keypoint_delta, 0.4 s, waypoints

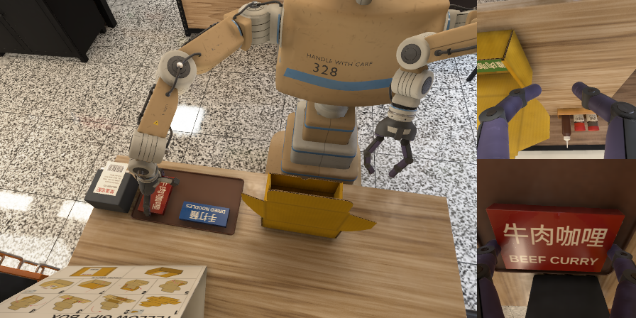R -343 859 387, -20 98 4, -18 0 -98, 124, tips 0 -73 146, 0 68 148. L 328 729 373, -14 83 -54, 97 1 -24, 36, tips 0 27 146, 0 -26 147. Base. Camera 882, -7 86 50, 100 8 0

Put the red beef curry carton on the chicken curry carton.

R500500500497499487502499516t500520505i500470502 L500500500504499499495499501t500501500i500500500 B500500500
